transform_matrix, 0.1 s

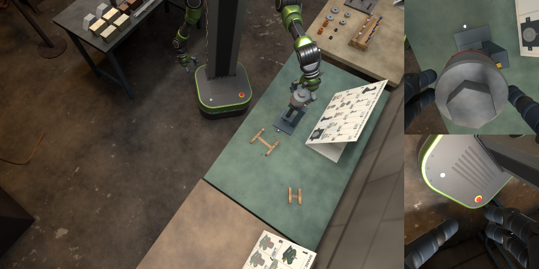R 100 -252 645, -4 54 -84, -72 57 40, 29, tips 0 -24 145, 12 23 147, -12 23 146. L 670 210 1020, 1 0 -100, 90 43 1, 76, tips 0 46 145, 12 -47 147, -12 -47 146. Base. Camera 1236 -357 2042, -40 5 -92, 16 99 -2
right matrix: -0.690 -0.722 -0.042 0.100 -0.626 0.567 0.536 -0.252 -0.363 0.397 -0.843 0.645; gripper: 0.029; thumb: 0.000 -0.024 0.145; index: 0.012 0.023 0.147; middle: -0.012 0.023 0.146
left matrix: -0.427 0.904 0.006 0.670 0.904 0.427 0.003 0.210 0.000 0.007 -1.000 1.020; gripper: 0.076; thumb: 0.000 0.046 0.145; index: 0.012 -0.047 0.147; middle: -0.012 -0.047 0.146
base: 0.000 0.000 0.000

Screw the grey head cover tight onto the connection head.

right matrix: -0.690 -0.722 -0.042 0.100 -0.625 0.567 0.536 -0.253 -0.364 0.396 -0.843 0.645; index: 0.012 0.023 0.146
left matrix: -0.839 0.543 0.026 0.672 0.544 0.839 0.024 0.213 -0.009 0.034 -0.999 1.023; gripper: 0.082; thumb: 0.000 0.051 0.145; index: 0.012 -0.048 0.147; middle: -0.012 -0.049 0.146
